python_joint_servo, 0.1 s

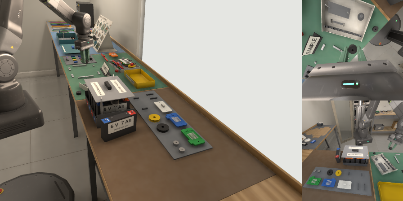R joints -25 34 92 -1 54 -91, 505 135 1010, 0 -1 -100, -89 -45 0, 26. Torso joints 519. Base. Camera -27 -1010 1433, 60 64 -48, 75 -66 8
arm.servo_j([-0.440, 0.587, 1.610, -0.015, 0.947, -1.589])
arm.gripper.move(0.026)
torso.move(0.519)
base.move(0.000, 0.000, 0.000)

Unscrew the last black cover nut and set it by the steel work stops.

arm.servo_j([-0.511, 0.676, 1.622, -0.004, 0.841, -1.315])
arm.gripper.move(0.000)
